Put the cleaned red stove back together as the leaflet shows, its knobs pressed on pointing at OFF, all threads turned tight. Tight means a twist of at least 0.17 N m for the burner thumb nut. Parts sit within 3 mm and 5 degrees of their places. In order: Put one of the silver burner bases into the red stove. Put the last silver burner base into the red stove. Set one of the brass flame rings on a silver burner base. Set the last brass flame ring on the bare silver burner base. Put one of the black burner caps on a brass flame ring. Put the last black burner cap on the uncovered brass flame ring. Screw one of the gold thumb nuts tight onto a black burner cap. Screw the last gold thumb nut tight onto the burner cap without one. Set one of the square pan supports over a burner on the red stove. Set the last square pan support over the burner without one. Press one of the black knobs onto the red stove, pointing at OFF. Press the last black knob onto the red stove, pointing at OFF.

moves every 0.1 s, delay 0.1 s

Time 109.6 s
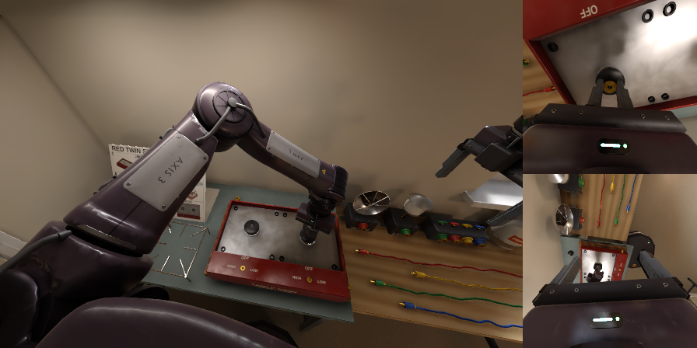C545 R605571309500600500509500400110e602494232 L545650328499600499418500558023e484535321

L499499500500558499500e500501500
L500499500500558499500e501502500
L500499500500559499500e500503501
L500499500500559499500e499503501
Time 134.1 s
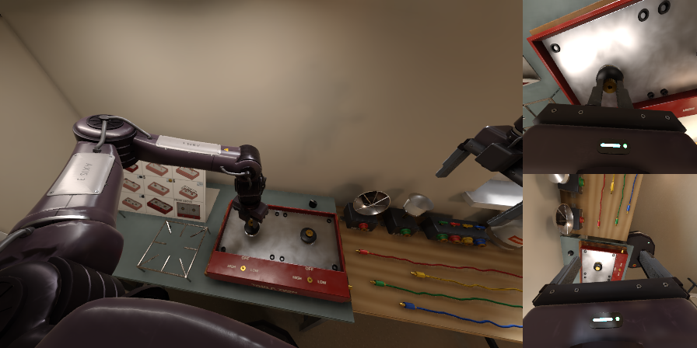C545 R605571309500600500509500400110e602494231 L493647336500600500586500449023e426550326

hold
L500500499
L500502499
L500504499
L500504499
L499504499
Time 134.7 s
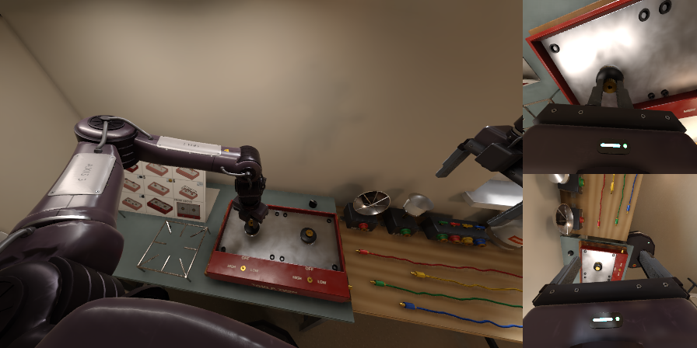C545 R605571309500600500509500400110e602494231 L493647336500600500586500449023e426551326

L499505499
hold
hold
hold
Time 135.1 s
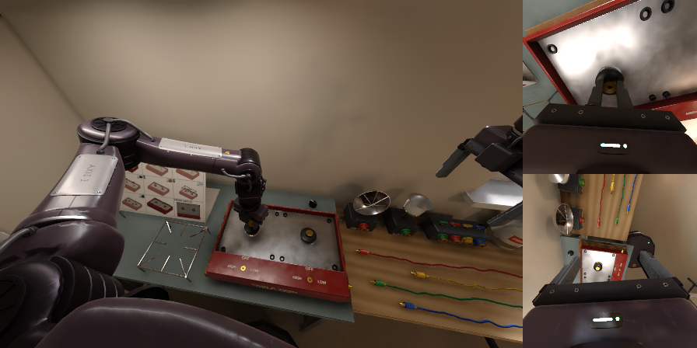C545 R605571309500600500509500400110e602494232 L493649336500600500586500449023e426551326

hold
L499500499500525500500
L499500499500549500500e505491502
Re499501504 L499500499500556500500
L499500499500556500500e505491501
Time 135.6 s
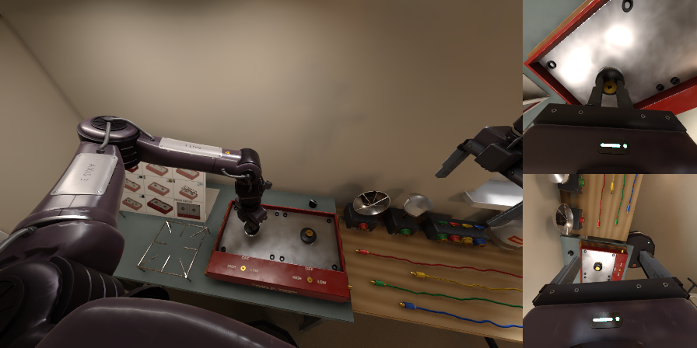C545 R605571309500600500509500400110e602494232 L493650336500600500562500421023e427551326

Re498502503 L499500500500557500500
L499500500500557500500
L499500500501557500500
L499500500500557500500
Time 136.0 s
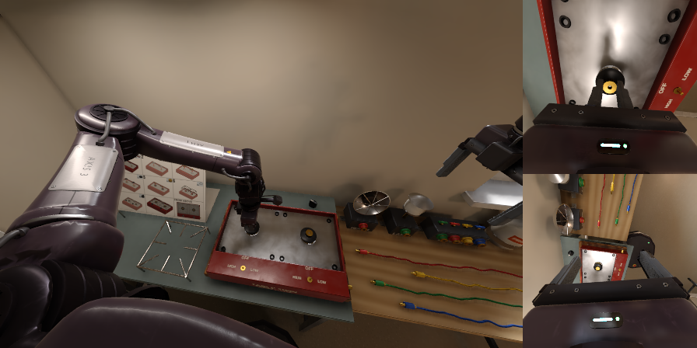C545 R605570309500600500509500400110e602494232 L493650336500600500480500402023e429545327

L499500500500557500500
L499501500500557499500e506489500
L499501500500557499500e505491500
L499501500501557500500e503499501
